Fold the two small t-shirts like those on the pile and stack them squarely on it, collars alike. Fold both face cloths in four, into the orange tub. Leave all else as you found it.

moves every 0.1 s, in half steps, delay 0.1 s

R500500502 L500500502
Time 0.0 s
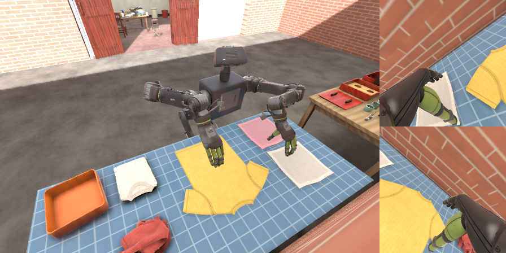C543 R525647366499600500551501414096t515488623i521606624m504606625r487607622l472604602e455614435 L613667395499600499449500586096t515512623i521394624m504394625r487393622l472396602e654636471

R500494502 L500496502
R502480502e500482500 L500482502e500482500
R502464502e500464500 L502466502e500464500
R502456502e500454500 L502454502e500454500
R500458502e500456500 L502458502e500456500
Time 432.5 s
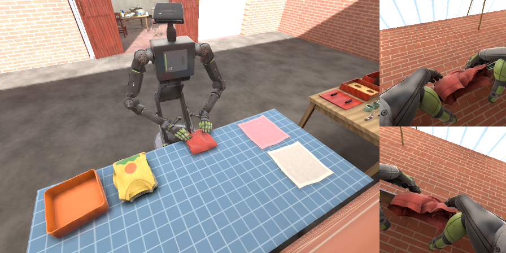C543 R497711446567544440517412455081t515498625i520590627m504599625r488598621l472599605e395679504 L522709458489540409485590541084t515502625i521405625m504401625r487401622l472401605e560681570

R494482499496500499500t500510500i500495499m500488500r500487500l501489503 L496486499487498496500t500490500i500512500m500512500r500512500l500510503
R494484503496500499500t500512500i500491500m500488500r500487500l500487502 L495488505489500496500t500488500i500513500m500512500r500512500l500511503
R494488511t500512500i500490500m500488500r500488500l500489500 L494490513491500495500t500487500i500512500m500512500r500512500l500511502
R495490517498500498500t500510500i500491500m500488500r500494500 L493490519491500497500i500505500m500512500r500512500l500513500
R495492517498500498500t500507499i500496499m500497499r500495500l500497499 L491492522491500497500t500498500i500504500m500505500r500505500
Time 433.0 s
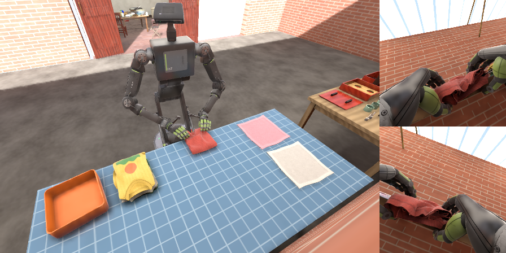C543 R495706447568541439516411458047t515516625i521578626m504580625r488579621l473579610e392678505 L521704459491531405488594532046t515483625i521425625m504420625r487419622l472416610e560681570

R494492515498500498500t501519496i500489498m500494499r500494500l500495500 L495492517491500497500t500498500m500505500r500505500l500504500
R494492513498500498500t502529491i500483496m500492498r500493500l500493500 L496494513493500497500t501494499i500505500m500502500r500507500l500505500
R496492511t502523493i500486497m500491498r500494500 L496494513493500497500t501481496i500510498m500505499l500505500
R496492511498500498500t501509498i500493499m500493499r500493500l500493500 L496494513493500497500t499500500i500499500m500501500r500500499l501500500
R497494509t499497502i500498500r500493500l500494500 L495494509494500499500t499505501r500497500l500497500
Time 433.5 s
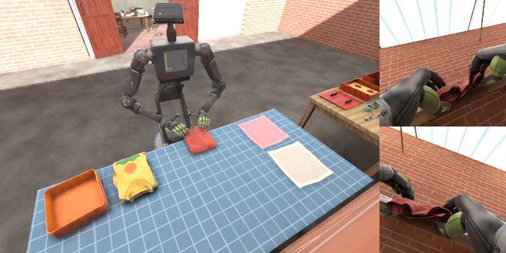C543 R494703451568539438515410460009t517542619i521563623m504569623r488570621l473572609e390678507 L519702463491525404491596526025t516471623i521433624m504428625r487430622l472428609e560681572

R499494506498498500500t499494503i500499501m500498501r500494500l500494500 L497494505494500499500
R499494504496498501500t499493503r500496500l500496500 L498496502493500497500
R498496502496500499500t499494502i500501501m500500501r500497500l500497500 L500496502491500497500
R502496498t499495502r500497500l500497500 L500496498
R503498493 L503498493
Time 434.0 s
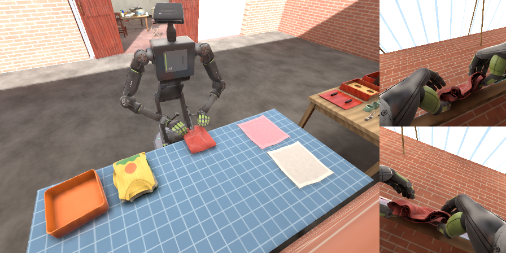C543 R493701452569537437514408462016t515534623i521563625m504566624r488562621l473564609e389678506 L519700464492519402493598519037t514479624i521427625m504427625r487426622l472424609e559681571

R505498491t500497501 L504498489
R504498489m500499500r500499500l500499500 L504498489
R504496489 L504498489
R503496491t500499500 L505496491
R503496493 L503496491
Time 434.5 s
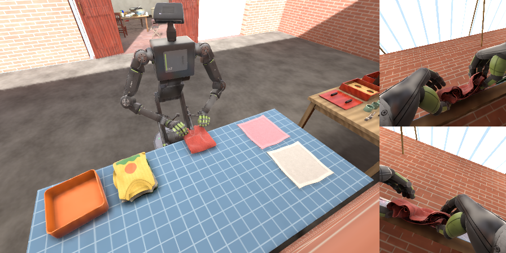C543 R495700449569537437514408462019t515530624i521563625m504566625r488560621l473562609e390678505 L520699461492518402492598519037t514479624i521427625m504427625r487426622l472424609e560681569

R503496493 L503496493
R501496496 L501498496
L502500498
hold
hold
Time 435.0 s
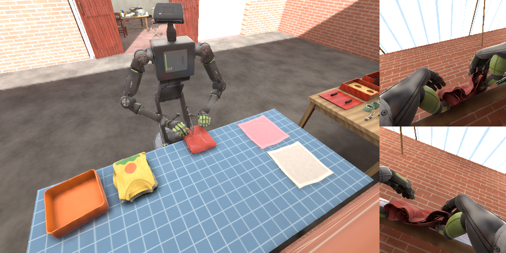C543 R495699448569537437514408462020t515529624i521563625m504565625r488560621l473562609e390677505 L521698460492519402492598519037t514479624i521427625m504427625r487426622l472424609e560681568

hold
R500502500m500500501
Rt500501500 Lt501496500i500503500m500504500r500504500l500504500
R500504502t501509498i500496499m500498499 L500504502t501494500i500505500m500505500r500505500l500505500
R500506502t502520494i499490497m500495498 L500506502m500505500r500505500l500505500
R500506502t503528488i499485495m500492497r500499500l500499500 L498506502t500495500i500505500m500505500r500505500l500505500
R500506502t502522490m500493498 L498506500t500496500i500505500m500505500r500505500l500505500
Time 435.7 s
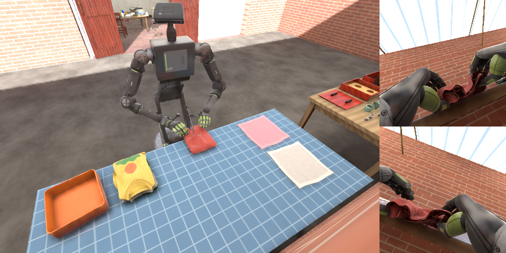C543 R495700448569537437514408462006t516539622i520559624m504562624r488560621l472561609e391677505 L521699460492518402492598519026t515473624i521432625m504433625r487432622l472430609e560681568

R499506504t502521491i500487496r500498500l500498500 L500506500t500496500i500505500m500505500r500506500l500505500
R499506504m500495499 L500506502t500496500i500505500m500505500r500506500l500505500
R498506502t503522490i500486495m500494498r500498500l500498500 L500506502t500496500i500505500m500505500r500506500l500505500
R498508502502502500500i499485494r500497500l500498500 L500506502t499495500i500505500m500505500r500506500l500505500
Rt502523489m501494498l500498500 L500506500t499495500i500505500m500505500r500506500l500505500
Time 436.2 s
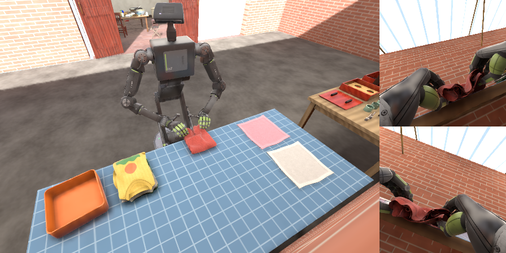C543 R495702449569537437514409462005t516540622i521559624m504559624r488557622l472559609e391678505 L521700460492519402492598519012t515467625i521440626m504441625r487442622l472438609e559681568

Rm501494498 L500506500t500495500i500505500m500505500r500506500l500505500
L500506502t500494500i500506500m500506500r500506500l500505500
Ri499484495m500494498r500499500l500499500 L500506502t500493500i500507500m500506500r500506500l500505500
Rt502524489 Lt500492499i500508499m500506499r500506500l500506500
Rm500494498 Lt500496499i500510498m500507499l500506500
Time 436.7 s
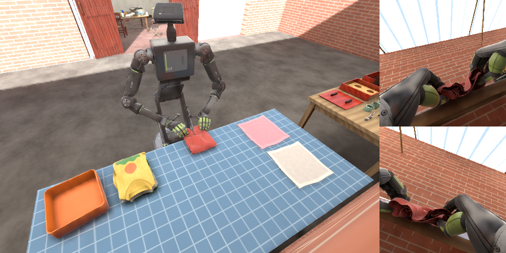C543 R495702449568537437514409462004t516539623i520558625m504558624r488555622l472557609e391678506 L521701461492519402492598519005t515466626i521445627m504447627r487451622l472446609e559681568

Rt503525489i500483494m500493498r500498500l500499500 L498502500t501484495i499510496m500505497
Rt503526488 Lt503471490i499515495m501508496
Rr500498500l500498500 L500502500t504459482i498518491m501510494
Rt503527487i500482493m501493497r500498500 Li498519491
Lt504461482
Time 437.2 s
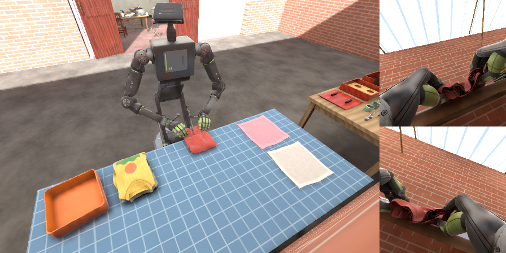C543 R495702449568537437514409462004t516539623i520558625m504557624r487553622l472555609e391678505 L521701460492518402492598519002t515464626i522446627m503448626r487453622l472450609e559681568

Ll500501500
Rl500499500
Rt502528487m500492497
hold
R502492498505496503500 L500492498506498501500
R503480495509492505500i499482493r500498499 L501480496513496504500
R505470491511492506500 L501474496517494505500
